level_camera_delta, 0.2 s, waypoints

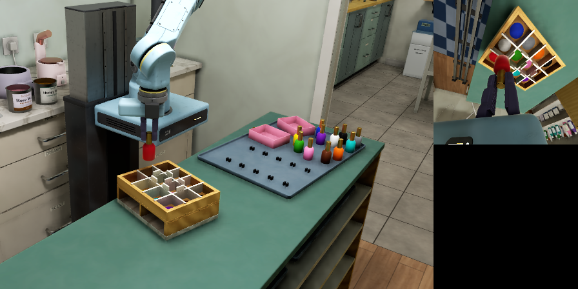R -123 461 1055, 0 100 0, 100 0 10, 14. Base. Camera 1524, 3 41 91, 100 -7 0

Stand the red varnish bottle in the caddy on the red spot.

R473509480499503500486
